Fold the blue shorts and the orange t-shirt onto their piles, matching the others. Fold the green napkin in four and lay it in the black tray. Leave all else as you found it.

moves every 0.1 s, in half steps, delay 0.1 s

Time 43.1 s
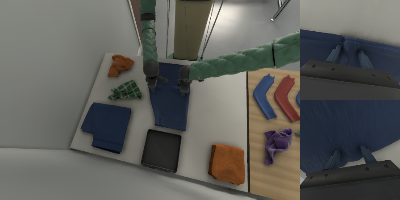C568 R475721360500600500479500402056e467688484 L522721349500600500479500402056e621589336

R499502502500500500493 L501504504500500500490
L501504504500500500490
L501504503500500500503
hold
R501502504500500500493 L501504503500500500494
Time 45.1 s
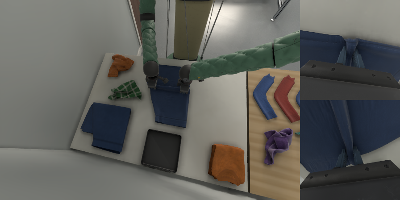C568 R475721360500600500479500402020e466687484 L522721349500600500479500402020e621589336

hold
R499502504500500500491 L501504503500500500490
L501504503500500500490
hold
hold
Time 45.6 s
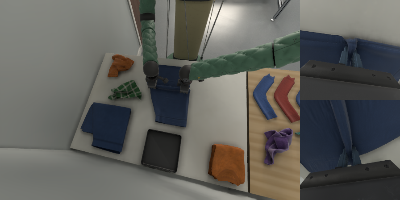C568 R475721360500600500479500402014e466687484 L522721349500600500479500402014e621589336

R499504504500500500493 L501504504500500500493
L501504504500500500493
L501504504500500500493
L503504505501500498497
R499504504502500501494 L503504505501500498494
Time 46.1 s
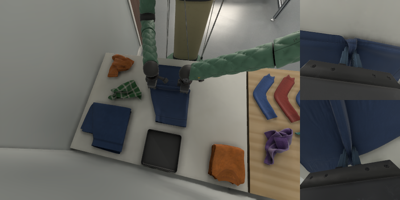C568 R475721360500600499479499402013e466687484 L522721349500600500479500402012e621589336

L501504504500500500494
hold
hold
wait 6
R499498502 L501500503e492496498
R499494502497500501500 L501494503498500499500e492496498
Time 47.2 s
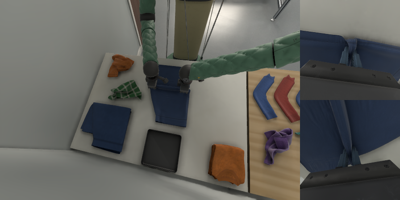C568 R475721360500600500479500402013e466687484 L522721349500600500479500402011e621589336

R499486502496500501500 L501488503496500501500e499492497
R500480500494500500500 L500480500494500500500e503492499
R499472497493500502500 L501472498494500500500e503486497
R499468497493500502500 L499466497493500502500
R499462496491500501500 L499462496491500501500
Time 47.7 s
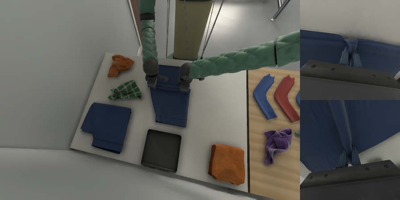C568 R475718359499600496479496402012e466687485 L522718349499600496479496402011e621586336

R498460493489502503500 L498460493489500503500
R497456491489502503500 L497456491489500503500
R497452489487500502500 L497450489487500502500
R497448484487500502500e488496484 L496448486487500502500e502470494
R495450482486500504500 L497450484487500502500e504470495
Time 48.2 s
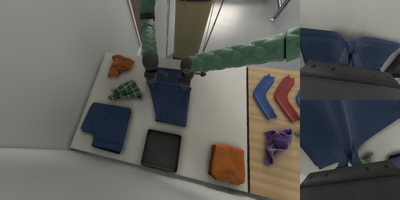C568 R474707356497599486479486403012e466688485 L522707346497599486479486403011e625580335

R494450479486500504500 L495450477487500502500e504470495
R495450475485500501500 L495450475487500502500e503476497
R494448473485500501500 L494448473484500503500e503474497
R495450471486500504500 L494450473484500503500e503474497
R493450470486500504500 L495452471487500502500e503474497
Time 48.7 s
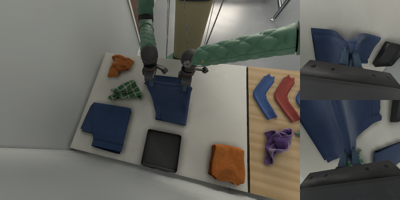C568 R473694350495596474479473406012e463687482 L520694340494596474480473406011e626572334

R493450468486500504500 L493450468487500502500e503472497
R493452468487500502500 L493452468487500502500
R493452468485500501500 L493450468484500503500
R493450468484500503500 L493452468484500503500
R493448468486500504500 L493450470487500502500
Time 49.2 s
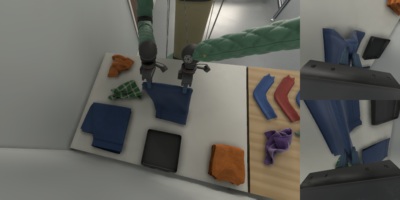C568 R471682341492592462480461410012e462686475 L518682331492592462481461410010e628565333

R493450470489500503500 L493448470489500503500e501472498
R492450472489500501500e491490457 L493448470489500501500e499468497
R492448472491500501500e489488455 L493450470491500501500e498470499
R490446472493500502500e491486449 L489446469491500501500
R489446469493500502500e494488448 L490446472493500502500
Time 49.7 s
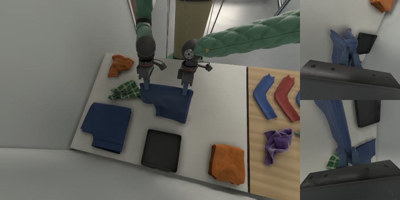C568 R469671334490588454481453414012e460684467 L517671323490588454481453414010e629557333

R486446470491500501500e494486448 L488444471494500500500
R486446470491500501500e490486451 L486448470494500500500
R486450472493500502500 L484450472491500501500
R485454474493500502500 L485454474491500501500
R484460478493500502500 L486460479491500501500
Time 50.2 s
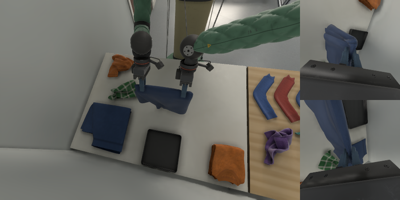C568 R465656324488584448482446417012e458682456 L513656314489585448482447417010e629549333

R483466480494500500500 L483466480
R478470483496500501500 L478470483496500501500
R471474486 L471474486
R463478492 L464478493
R459482497e474488483 L459482495e458496493
